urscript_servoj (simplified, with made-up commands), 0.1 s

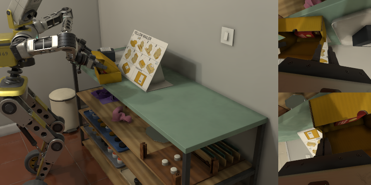R joints 107 34 -128 129 -164 75 117, 493 -116 106, 89 7 -45, -7 100 0, 2. L joints 106 36 -111 136 -141 81 96, 437 90 132, 77 -8 -63, 20 97 13, 22. Torso joints 352. Base. Camera 338 -1935 751, 18 89 -41, 98 -21 -3
right: servoj([1.8707, 0.6018, -2.2341, 2.2561, -2.8647, 1.3036, 2.0443])
right: rq_move(250)
left: servoj([1.8573, 0.6216, -1.9438, 2.3793, -2.4596, 1.4110, 1.6694])
left: rq_move(204)
set_torso([0.352])
set_base([0.000, 0.000, 0.0000])

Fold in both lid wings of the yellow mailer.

right: servoj([1.8733, 0.6026, -2.2341, 2.2502, -2.8435, 1.2878, 2.0355])
right: rq_move(255)
left: servoj([2.0302, 0.7387, -1.8893, 2.2902, -2.0076, 1.1615, 1.1220])
set_base([0.000, 0.000, -0.0001])
